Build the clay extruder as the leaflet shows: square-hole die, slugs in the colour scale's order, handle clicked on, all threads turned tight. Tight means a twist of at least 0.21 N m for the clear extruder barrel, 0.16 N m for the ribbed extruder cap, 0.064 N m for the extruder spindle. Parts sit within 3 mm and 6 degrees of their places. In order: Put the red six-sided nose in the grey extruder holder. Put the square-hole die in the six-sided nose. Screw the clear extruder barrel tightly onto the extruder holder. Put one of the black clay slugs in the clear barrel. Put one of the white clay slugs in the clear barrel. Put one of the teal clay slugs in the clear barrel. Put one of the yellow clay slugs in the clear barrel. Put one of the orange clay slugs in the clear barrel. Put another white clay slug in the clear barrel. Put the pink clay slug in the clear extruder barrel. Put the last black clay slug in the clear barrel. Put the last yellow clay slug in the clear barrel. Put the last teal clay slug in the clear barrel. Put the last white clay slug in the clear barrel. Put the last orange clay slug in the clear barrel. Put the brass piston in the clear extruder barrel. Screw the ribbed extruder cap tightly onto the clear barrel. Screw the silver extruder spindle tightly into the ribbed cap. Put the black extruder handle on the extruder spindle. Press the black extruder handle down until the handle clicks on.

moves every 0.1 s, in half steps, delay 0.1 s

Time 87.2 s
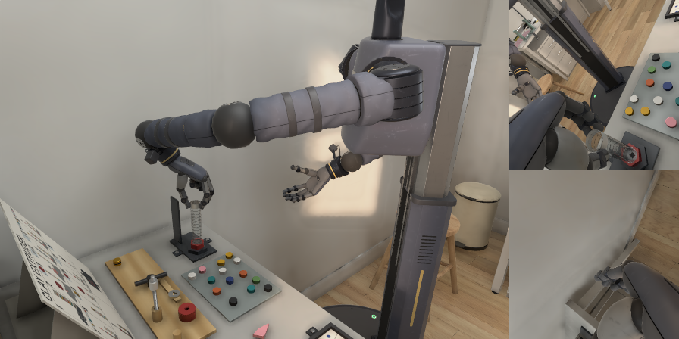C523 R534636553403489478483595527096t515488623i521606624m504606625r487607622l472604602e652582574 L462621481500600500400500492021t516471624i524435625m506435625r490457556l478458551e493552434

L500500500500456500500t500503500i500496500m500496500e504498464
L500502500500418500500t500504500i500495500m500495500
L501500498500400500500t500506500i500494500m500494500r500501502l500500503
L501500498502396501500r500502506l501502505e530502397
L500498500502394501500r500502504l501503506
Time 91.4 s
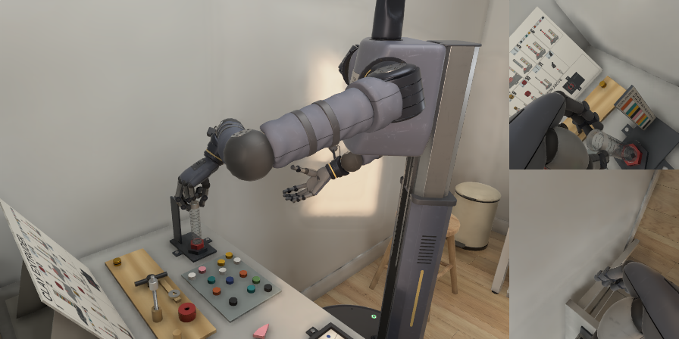C523 R534636553403489478483595527096t515488623i521606624m504606625r487607622l472604602e652582574 L462621481500600500591500542024t515472625i524433625m507433625r490460566l479461560e500560413

Lt501494498i499502499r500500499l500500499
Lt501487497i499504499m500503499r500500497l500500498
Lt501485496i499506498m500504498l501500497
Lt501490498i499505499r500500497
L500500500500526500500i499506498r500500497l501499497
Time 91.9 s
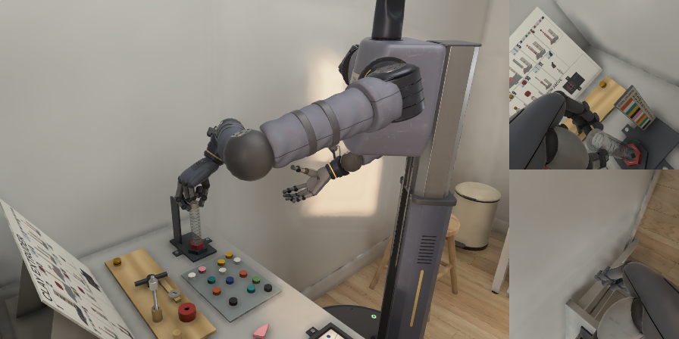C523 R534636553403489478483595527096t515488623i521606624m504606625r487607622l472604602e652582574 L462621481500600500591500542022t515471624i524434625m506434625r490460564l479461558e500560413

L500500500500564500500r500500497
L500500500500590500500t500489497r500500497l500500498e527470431
L500500500500598500500i499506499r500500497l500500498
L500500500501600498500t500487496i499507498m500505498l500500498e530464439
L500500500501600498500t500486496i499508498r500499497l500499498
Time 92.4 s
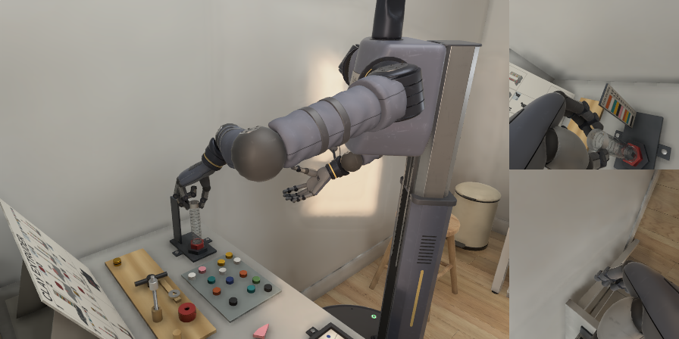C523 R534636553403489478483595527096t515488623i521606624m504606625r487607622l472604602e652582574 L462621481500600499599500485021t516471624i524434625m506435625r491460560l479461554e505555400

L502500501502588501500l500499498e509446471
Re501500498 L502500501502574501500
L500500500501564498500r499499499l500499499
L497500501501558498500
L497500501502556501500
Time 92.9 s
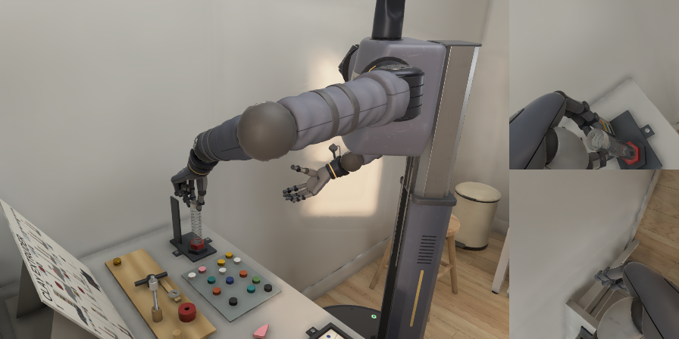C523 R534636553403489478483595527096t515488623i521606624m504606625r487607622l472604602e652582574 L462621481501600499561499421021t516470624i524434625m506435624r490459557l479459552e507543394

L500500500502556501500r500498499l500499499e502528501
L502500501500558500500e503556504
L502500501500568500500e499570515
L502500501500580500500
L502500501500566500500
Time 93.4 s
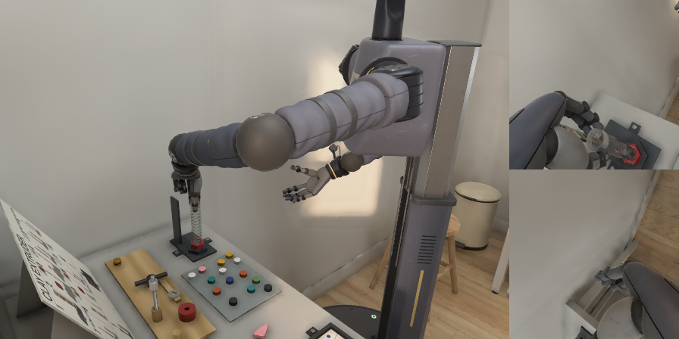C523 R534636553403489478483595527096t515488623i521606624m504606625r487607622l472604602e652582574 L462621481500600499510499401021t516470624i524434625m506435624r490457556l478458551e507551396

L500498500502534501500
L500498500
L503498499500500500500
hold
Lt499487496m500505499
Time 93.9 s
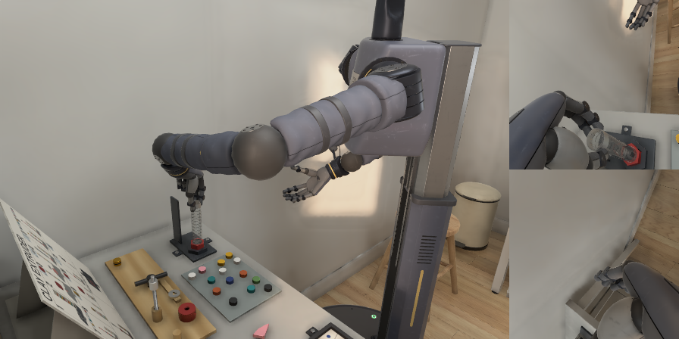C523 R534636553403489478483595527096t515488623i521606624m504606625r487607622l472604602e652582574 L462621481500600500480500402021t516470624i524434625m506435624r490457556l478458551e505555401

L499500502t499490497i499506499m500504499
Lt500497499i500502499m500501499
L500500500500502500500t500501500i500499500m500499500
Lt500502500i500498500m500498500
L500496500500500500500t500503500i500497500m500497500
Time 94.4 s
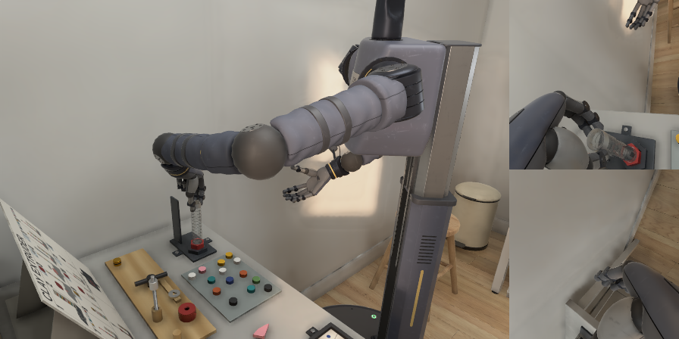C523 R534636553403489478483595527096t515488623i521606624m504606625r487607622l472604602e652582574 L462621481500600500480500402023t515472624i524433625m506435624r490457556l478458551e505555401

L500484500t500504500i500496500m500496500
L500468500t500507500i500495500m500494500r500502504l500502504
L500464500r500501504l500501503
L500466500r500502507l501502506
L500480500l500501503
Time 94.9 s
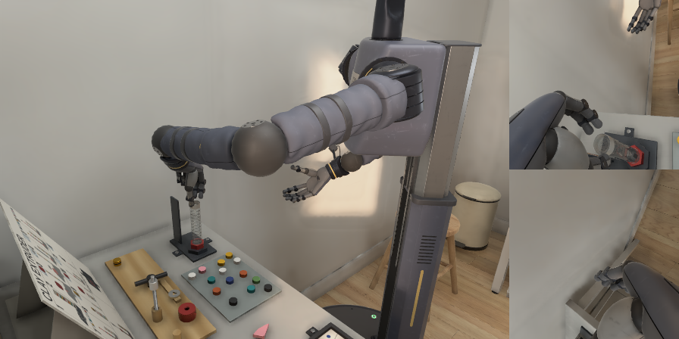C523 R534636553403489478483595527096t515488623i521606624m504606625r487607622l472604602e652582574 L462616481500600500480500402035t515478624i524428625m506428625r490459559l478459553e505552400

Lr500500504l500500503
L500500500r500500502l500500502
Lm500499500r500500502
Li500499500
Lt500503501i499495501m499504498l501500501
Lt500513502i497484502m499516488
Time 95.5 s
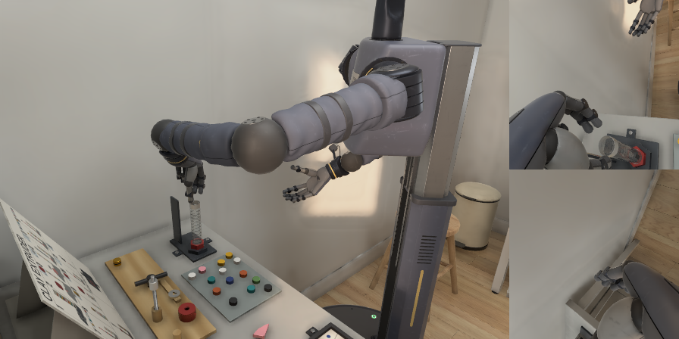C523 R534636553403489478483595527096t515488623i521606624m504606625r487607622l472604602e652582574 L462613481500600500480500402038t515480624i524427625m506427625r490459565l478460558e505551399

Lt500524500i494475500m499529468r500500501
Lt500527498i493474497m500524458l500501501
Lt500521497i494482496m501513464
Lm501502484
Lm501501494
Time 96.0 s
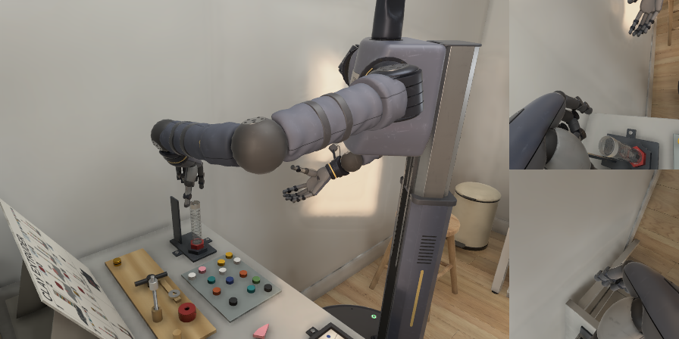C523 R534636553403489478483595527096t515488623i521606624m504606625r487607622l472604602e652582574 L462613481500600500480500402069t515510624i516396624m506456579r490459566l479461559e505551399

Lm500500496
hold
Le502512501
Le507528499
Le507540503
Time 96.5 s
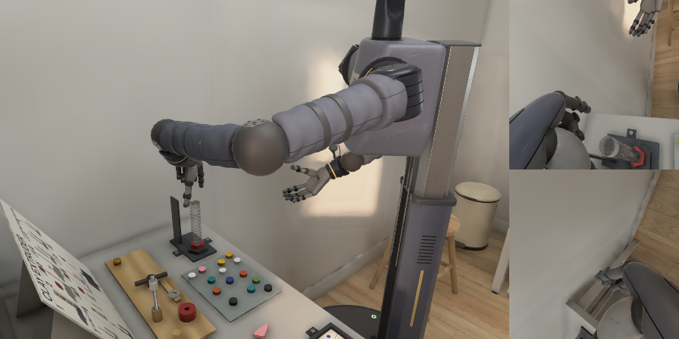C523 R534636553403489478483595527096t515488623i521606624m504606625r487607622l472604602e652582574 L462613481500600500480500402072t515512623i515394623m506456574r490459566l479461559e505552399

Le509542504
Le511542505
Le510542507
Le508532506
hold
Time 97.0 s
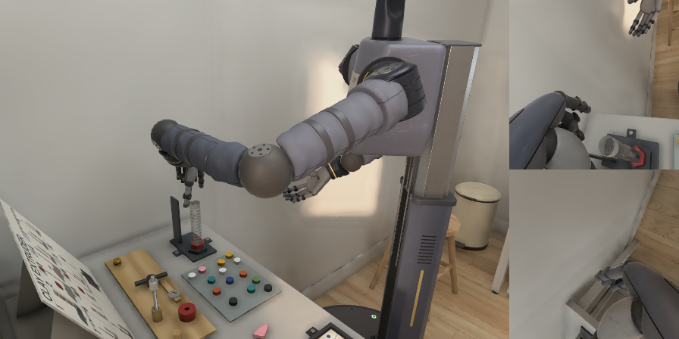C523 R534636553403489478483595527096t515488623i521606624m504606625r487607622l472604602e652582574 L462613481500600500480500402072t515512623i515394623m506456574r490459566l479461559e507563401

hold
hold
L499496497505488498500t500494501i500513502
L499494497513474495500t500488501i500519502
L500492496521456493500t500487501
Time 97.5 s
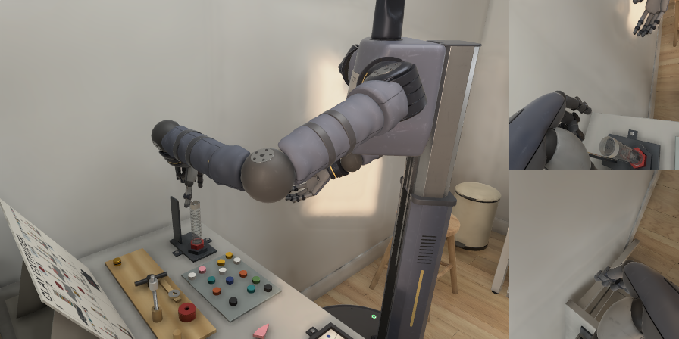C523 R534636554403489478483595527096t515488623i521606624m504606625r487607622l472604602e652582574 L462613481501600503486503401066t515509624i515401625m506456574r490459566l479461559e508565400

L503490495529442492500t500487500i500513500
L504496491534434490500t500487500i500512500
L507504490535430488500t500487500i500510500
L508508493534430490500t500488500i500505500
L510510494534434490500t500498500i500502500
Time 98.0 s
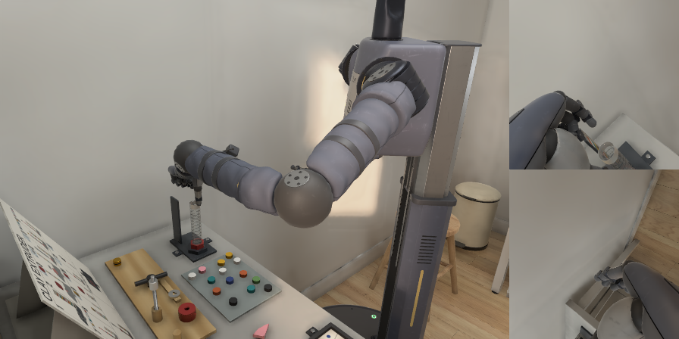C523 R534636553403489478483595527096t515488623i521606624m504606625r487607622l472604602e652582574 L463612480500595531543528414035t515489624i515422625m506456574r490459566l479461559e522569386

L512512494531440491500e560530473
L511512496529444490500t500497500i500501500e570566494
L510512498529444492500t500496500i500504500e581594512
L508514497529442492500t500497500i500501500e594614536
L506514496531438491500t500498500i500503500
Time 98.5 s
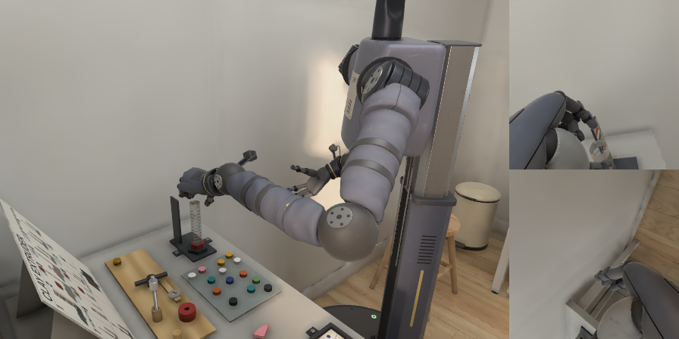C523 R534636553403489478483595527096t515488623i521606624m504606625r487607622l472604602e652582574 L465615480485584553582541459028t515484624i515425625m506456574r490459566l479461559e540582381

L504516495534432490500i500499500
L504518495535428488500
L505520498536424486500
L504522500536424486500e610576691
L505522503534424485500e580540670
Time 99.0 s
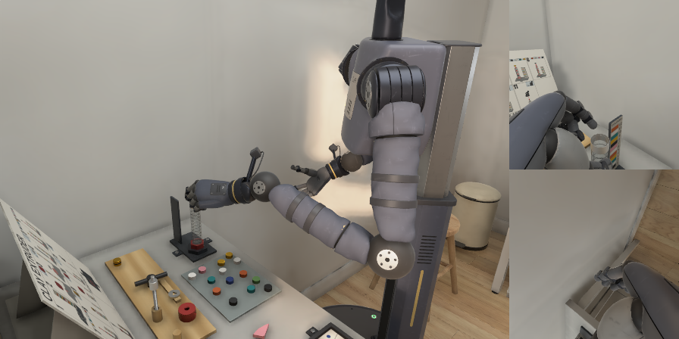C523 R534636553403489478483595527096t515488623i521606624m504606625r487607622l472604602e652582574 L466618479456568559590533529028t515483624i515424625m506456574r490459566l479461559e572615412

L505520504536426486500e552516645
L504518506535428488500e528504622
L503516508532434489500e502500597
L502512510524446492500e487500565
L500508509518462495500e480500537
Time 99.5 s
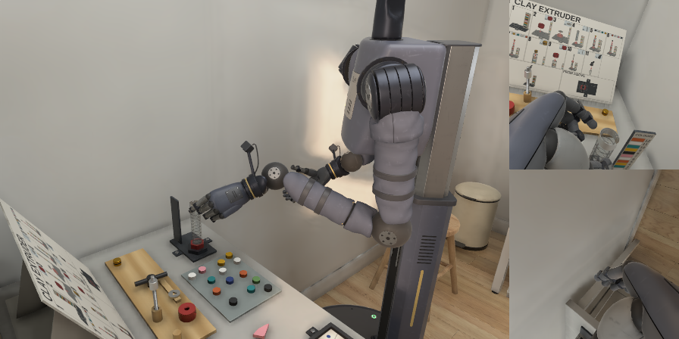C523 R534636553403489478483595527096t515488623i521606624m504606625r487607622l472604602e652582574 L466622479430558541554507584028t515483624i515424625m506456574r490459566l479461559e585620447

L498504504511480496500e485500517
L499502502
hold
L499500502500500500500
hold
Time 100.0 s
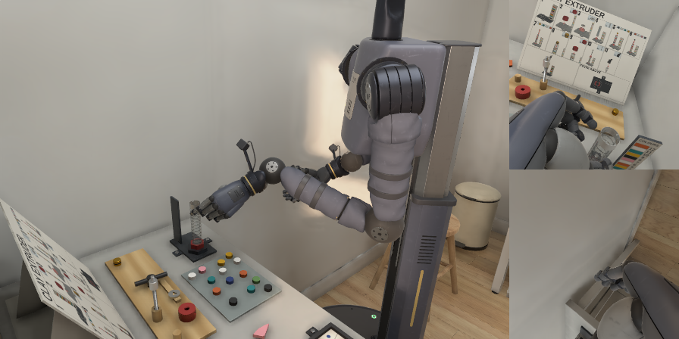C523 R534636553403489478483595527096t515488623i521606624m504606625r487607622l472604602e652582574 L466623479426558535543500590028t515483624i515424625m506456574r490459566l479461559e582620452

Lt500498500i500501500
L494504504t500497500i500502500e492502494
L488510507t500499500i500501500e479502488
L482510509t500497500i500503500e473502487
L480506508t500499500i500501500e472502489
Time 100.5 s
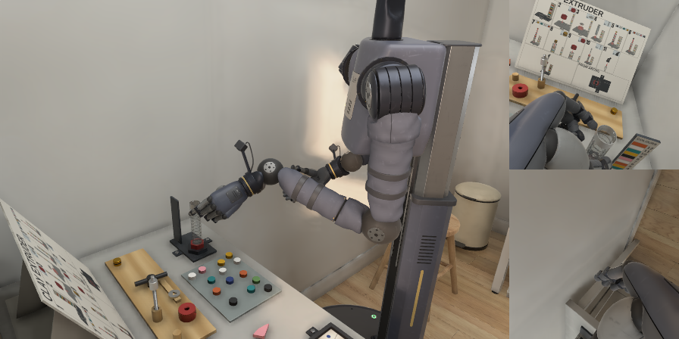C523 R534636553403489478483595527096t515488623i521606624m504606625r487607622l472604602e652582574 L464624480426557535542500591025t515481624i516425625m506456574r490459566l479461559e580620451

L483502507t500497500i500503500e474502490
L486502506t499500500i500501500e476502491
L489500504t500499500e481502493
Li499500500
hold
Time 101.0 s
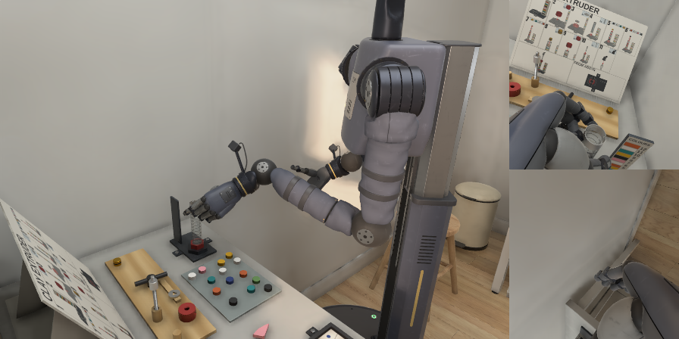C523 R534636553403489478483595527096t515488623i521606624m504606625r487607622l472604602e652582574 L460625482426557535542500591022t515479624i516428625m506456574r490459566l479461559e573620448

hold
hold
Lt500499500i500502500e495500491
L500500500500502500500t500495500i500505500e491500482
Li500505500e487500480
L497500501t500495500i500505500e487500480
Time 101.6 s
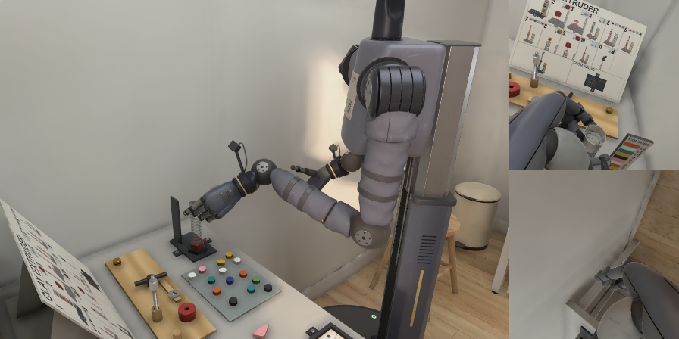C523 R534636553403489478483595527096t515488623i521606624m504606625r487607622l472604602e652582574 L460625482426557535543500590018t515476624i515430626m506456574r490459566l479461559e572620446

L497502501t500496500i500506500e485500481
L496502503500502500500t500496500i500506500e485500481
L496502503t500496500i500506500e485500481
L496504503t500496500i501506500e485498481
L496504500500502500500t500496500i501506500e485498481
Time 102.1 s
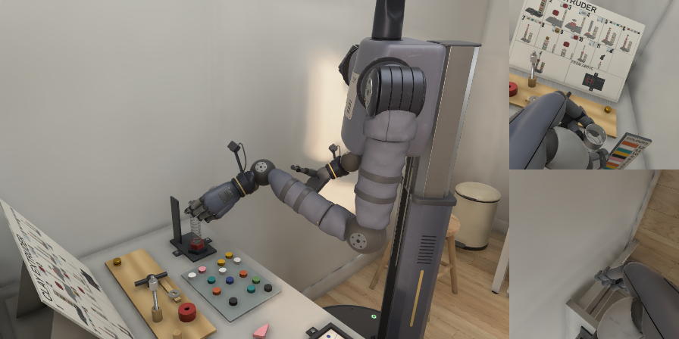C523 R534636553403489478483595527096t515488623i521606624m504606625r487607622l472604602e652582574 L459625483426557536544500590008t515470624i515438626m506456574r490459566l479461559e568620441

L496502500t500499499i500502499e486498482
Lt501482494i503518493m500500499r500500498l500500499e486498482
L499502502500502500500t504465483i507533481m500500497r500500497l501500497
Lt506455474i509541472m500500497e486496482
L499498502500504500500i508537474m500500497r500500497
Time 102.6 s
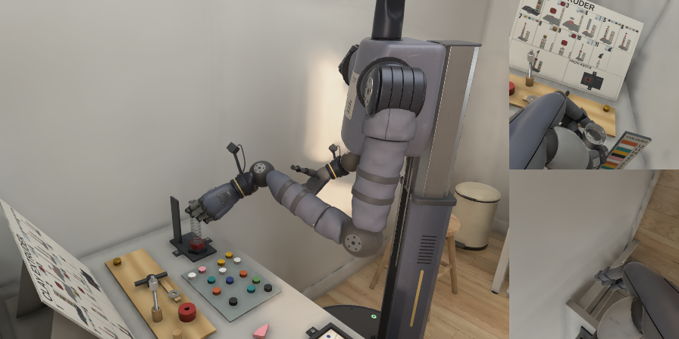C523 R534636553403489478483595527096t515488623i521606624m504606625r487607622l472604602e652582574 L459626483427557537545500589000t518466623i517447623m506456569r490459564l479461558e565620437

L500500500501518498500i507531479m500500498r500500497l501499497e490494457
L503504499501532498500t501462478m500501500
L504504497500538500500i506529481m501502500r500500497
L503502499498540499500r500500497l500500498
L502500501499540497500e479474419
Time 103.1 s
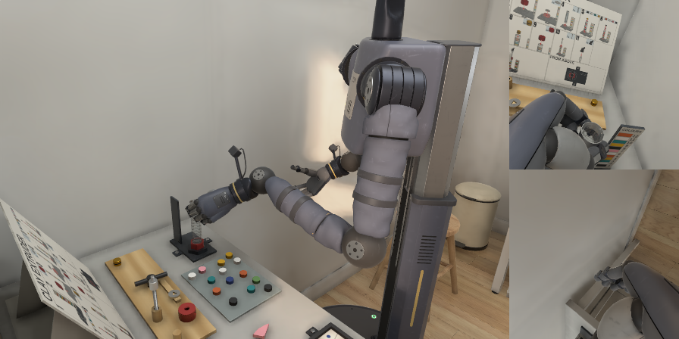C523 R534636553403489478483595527096t515488623i521606624m504606625r487607622l472604602e652582574 L459627483437557553564500577000t520463622i518451621m506453562r490460560l479460554e562618425

L502500501501542498500i506529480r500499497l500500498
L503500499501542498500
L503500499499542497500
L502498501498542499500m500501501r499499499l500499499
L502498501498542499500
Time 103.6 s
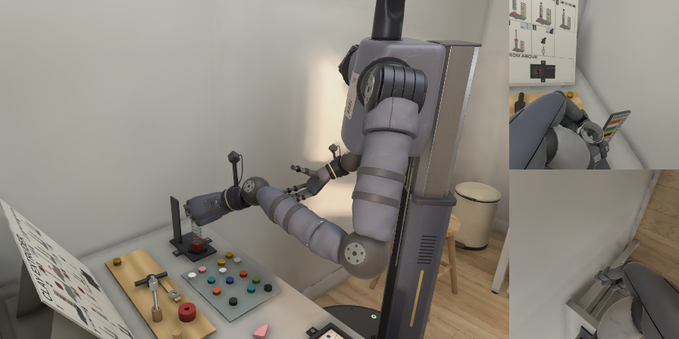C523 R534636553403489478483595527096t515488623i521606624m504606625r487607622l472604602e652582574 L460627484461557572588500548000t521462622i518451621m506454561r491459557l479460552e556609405

L503498499501542498500
L503498499501542498500t498463478r500499499l500499500e444426437
L503498499500542500500
L501498498500542500500
L500498500498540499500
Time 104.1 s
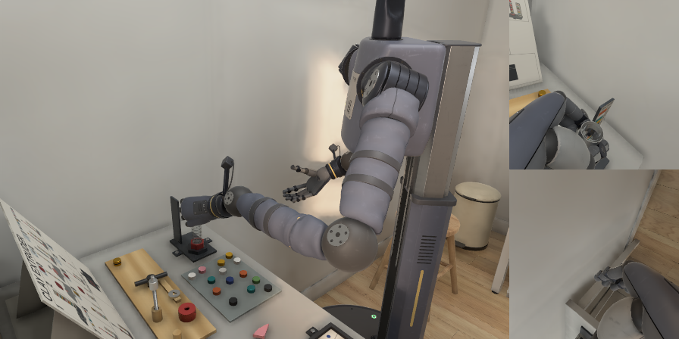C523 R534636553403489478483595527096t515488623i521606624m504606625r487607622l472604602e652582574 L461627485489557581599501513000t521462621i518451621m506454559r490457556l478459551e544593389

L501498498498538499500
L500498496498526499500
hold
hold
hold
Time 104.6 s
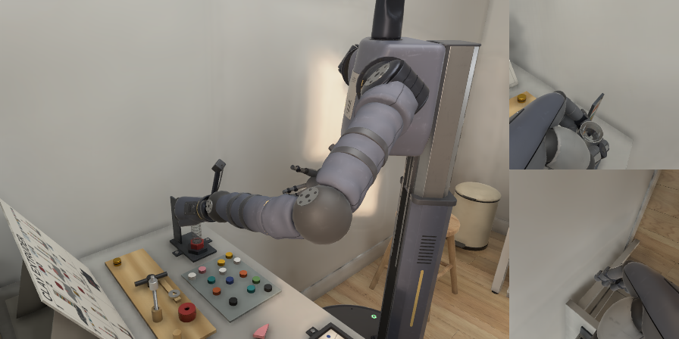C523 R534636554403489478483595527096t515488623i521606624m504606625r487607622l472604602e652582574 L462627485506557582600500492000t521462621i518451621m506454559r490457556l478459551e530576384

L503498499500504500500t498467482i505525484m500500502
Lt498485494i502511494
Lt500501500i500500501m500500501
L502498501t500502500i500499500
Lt500503500i498498500
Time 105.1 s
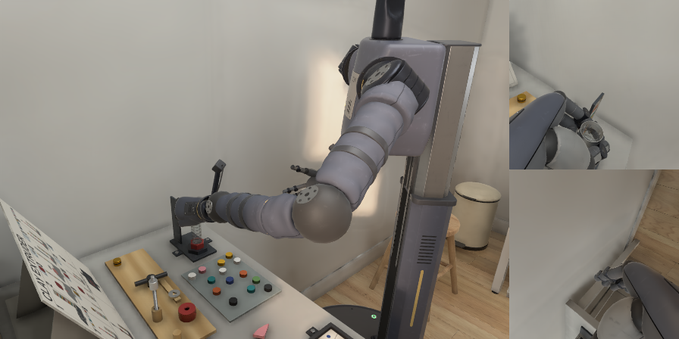C523 R534636553403489478483595527096t515488623i521606624m504606625r487607622l472604602e652582574 L462627484507557582600500491000t521464622i520449623m506454560r490457556l478459551e530575383

Lt500502500i499498499
L500500500t497511501i498485501m500501502r500500503l500501501
Lt495517502i497477503m500504508r500501504l500502505
Lt494514502m500501509r500502507l500501504
Lt496507501i498490501m500500508l500501503
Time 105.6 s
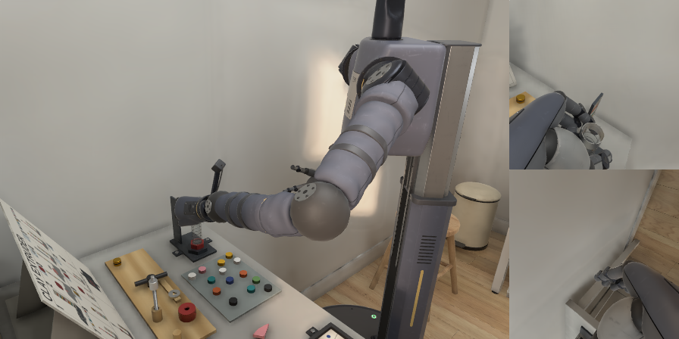C523 R534636553403489478483595527096t515488623i521606624m504606625r487607622l472604602e652582574 L462627485507557582600500491019t518478624i516431625m506457565r490458559l478460554e529574383

L501496498501496498500i499498500m500500506r500500504l501500502
L501492494500492500500m500500505r500500502
L502490487498490499500t500499500r500500502l500500502
L503490484496488498500l500500502
L505492476494482499500m500500501r500500502
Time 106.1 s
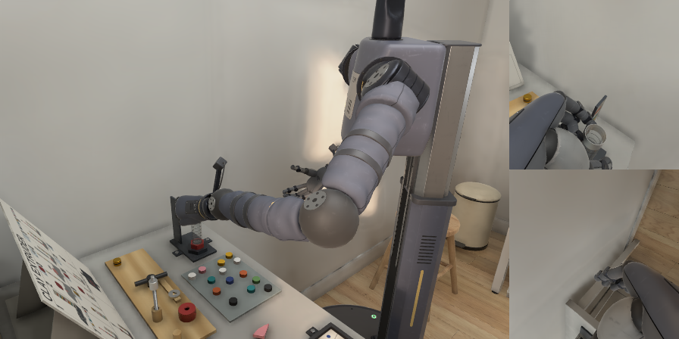C523 R534636553403489478483595527096t515488623i521606624m504606625r487607622l472604602e652582574 L462625483503558581600499496025t515481624i515425625m506456573r490459565l478460557e532577382

L509494469489476499500l500500502
L510492465487474500500
L509492467488474501500l501500501
L506494474491480500500
L503496484496488500500
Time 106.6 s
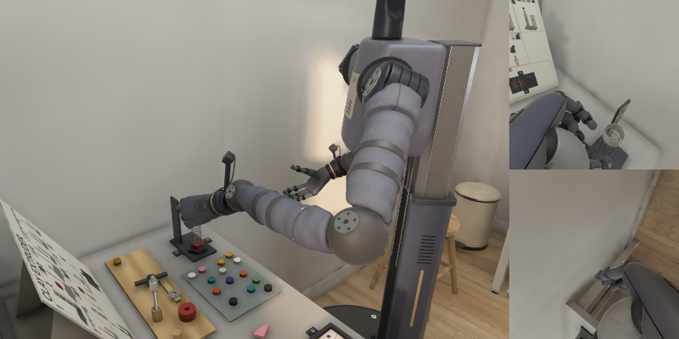C523 R534636553403489478483595527096t515488623i521606624m504606625r487607622l472604602e652582574 L464623474486566574598500518025t515481624i515425625m506457574r490459566l479460559e544583380

L502498492498494499500
hold
hold
hold
L501492498496502500500t499496500i500504500
L504488491488506501500
